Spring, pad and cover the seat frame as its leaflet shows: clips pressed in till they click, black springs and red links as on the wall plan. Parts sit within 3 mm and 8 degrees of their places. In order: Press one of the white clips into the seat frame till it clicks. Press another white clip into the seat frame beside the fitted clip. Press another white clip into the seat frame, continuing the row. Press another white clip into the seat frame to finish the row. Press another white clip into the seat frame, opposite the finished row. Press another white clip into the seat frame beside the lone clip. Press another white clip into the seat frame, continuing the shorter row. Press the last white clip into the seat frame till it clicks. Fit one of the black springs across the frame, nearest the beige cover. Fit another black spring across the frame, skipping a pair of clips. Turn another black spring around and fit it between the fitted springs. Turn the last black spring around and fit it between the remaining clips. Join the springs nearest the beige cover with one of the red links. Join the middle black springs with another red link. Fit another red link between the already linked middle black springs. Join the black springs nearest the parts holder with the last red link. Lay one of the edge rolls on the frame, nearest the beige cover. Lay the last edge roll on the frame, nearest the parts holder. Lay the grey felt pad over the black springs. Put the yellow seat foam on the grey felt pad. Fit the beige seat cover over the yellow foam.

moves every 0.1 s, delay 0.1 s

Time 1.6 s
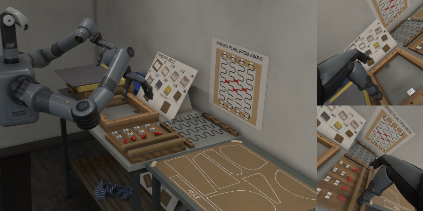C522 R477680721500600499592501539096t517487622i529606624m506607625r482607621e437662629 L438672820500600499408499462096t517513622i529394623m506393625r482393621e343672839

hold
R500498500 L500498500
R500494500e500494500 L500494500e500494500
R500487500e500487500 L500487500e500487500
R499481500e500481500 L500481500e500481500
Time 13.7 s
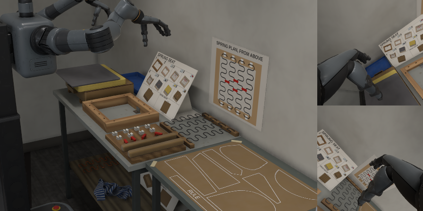C522 R497627771528596505578474557096t517487622i529606623m506607625r482607621e447601665 L425630874500600499417499444096t517513622i529394623m506393625r482393621e329630875

R489516483500520516500e501497501
R490512486500516513500
R491509489500513510500
R493506491499510507500
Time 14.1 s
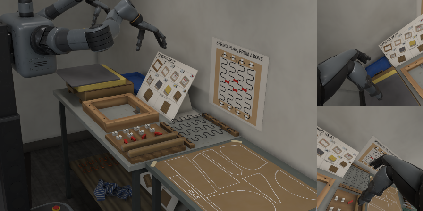C522 R491634764506600501595494532096t517487622i529606623m506607625r482607621e447600666 L425630874500600499417499444096t517513622i529394623m506393625r482393621e329630875

R496504494499507504500
R498502497499503502500
hold
hold
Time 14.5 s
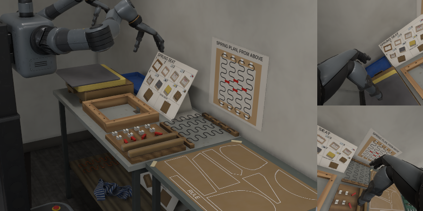C522 R490636762500600500597500524096t517487622i529606623m506607625r482607621e447600666 L425630874500600499417499444096t517513622i529394623m506393625r482393621e329630875

R500500500500500500500
Rm500495500r500499500
Rm500471496r502482501
Ri500499500m500447478r504452490
Rm500448461r505438462
Rm500469457r503456452
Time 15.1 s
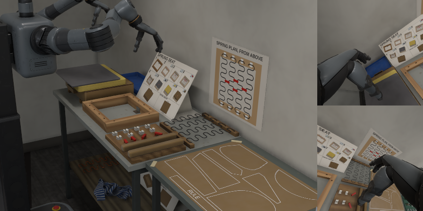C522 R490636762500600500597500524087t517487622i529606624m506575619r484584621e447600666 L425630874500600499417499444096t517513622i529394623m506393625r482393621e329630875

Rr501482462
Rr500497483
Rm500499497r500499493
R500501500t500502501i499494502r500501495 L498500501
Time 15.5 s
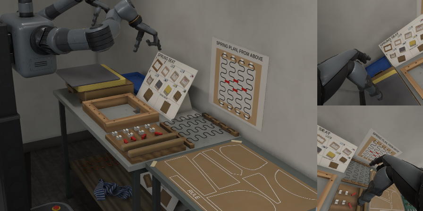C522 R490636762500600500597500524071t517487622i529605623m506544576r487539571e447600666 L425630874500600499417499444096t517513622i529394623m506393625r482393621e329630875

R500511500t500507502i499487502m500500499 L489502506500503499500
R500525500t500511502i499485501 L477504513501506498500
R499538500t500511501i499489500 L464506520501508497500
R498547500t500512500i499491499 L456508524501510497500
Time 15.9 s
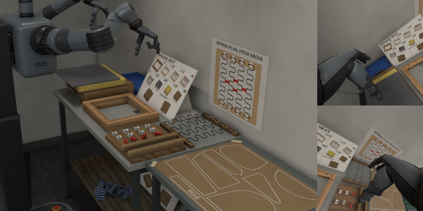C522 R490641762500600500597500524058t517494624i528592626m506544575r487540567e447601666 L421631877501600500415501448096t517513622i529394623m506393625r482393621e322631874

R499554500t500510500i499489500 L452509526502512497500
R500555500t500511500i499488500 L452509526502513497500
R501555500t500511500i499489500 L452509527502512497500
R501556500t500509500i500495500 L451509528501512497500
